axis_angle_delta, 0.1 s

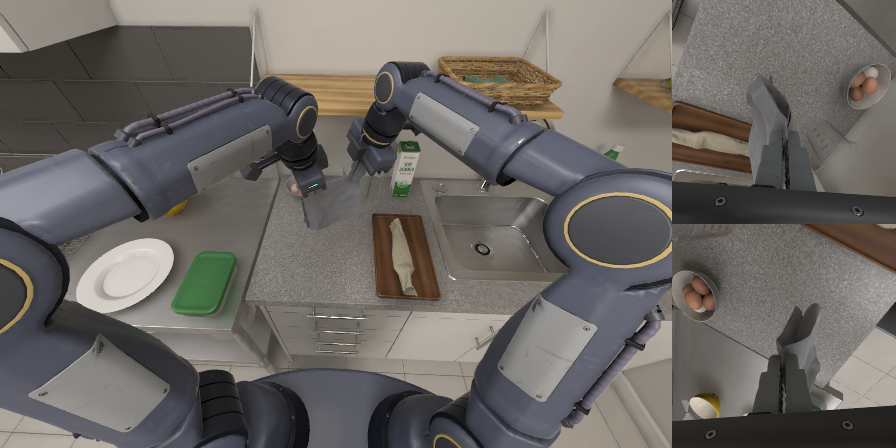R 522 -17 344, 21 28 -94, -83 -45 -32, 3. L 469 82 344, 38 -4 -93, 83 45 32, 3. Base. Head 3 48. Camera 52 4 695, 67 3 -74, 5 -100 0

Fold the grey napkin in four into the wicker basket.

right position: -0.2 -0.8 2.3; rotation: 0.35 -0.53 -0.77 7.1; gripper: 0.2
left position: 0.7 -0.3 2.3; rotation: 0.23 -0.59 -0.78 7.3; gripper: 0.0
